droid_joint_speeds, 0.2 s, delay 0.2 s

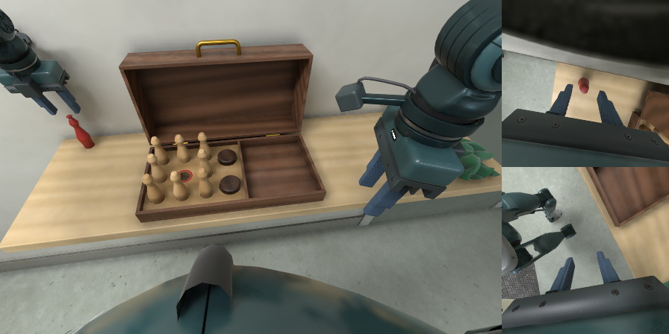R joints 75 64 -52 141 105 -106 7, 279 -213 1040, 2 8 -100, 95 -32 -1, 42. L joints 86 28 -64 28 68 -85 -3, 673 391 981, 21 0 -98, -2 -100 0, 47. Torso joints 391. Base. Head -8 48. Camera 107 -11 1317, 66 -9 -74, -14 -99 0

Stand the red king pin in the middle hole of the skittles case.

[0.00, 0.00, 0.00, 0.00, 0.00, 0.00, 0.00, 0.62, -0.19, -0.03, 0.04, -0.05, -0.02, 0.19, -0.03, 0.58, 0.000, 0.000, 0.000, 0.00, 0.00, 0.00]
